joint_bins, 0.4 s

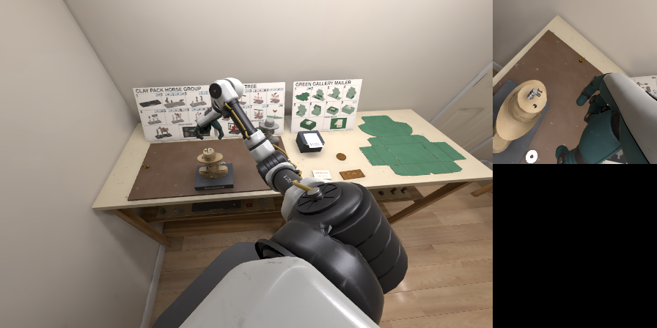R joints 38 30 90 58 -101 -38, 536 -330 225, -1 0 -100, 64 77 -1, 41, tips 15 7 121, 15 82 117, 6 43 74, -10 40 66, -22 39 59. Torso joints 446. Base. Head -45 50. Camera 47 -59 694, 45 -45 -77, -71 -71 0

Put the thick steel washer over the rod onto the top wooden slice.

120 126 84 122 160 86 67 129 133 122 128 124 128 128 128 128 128 128 128 128 128 128 128 128 128 128 128 128
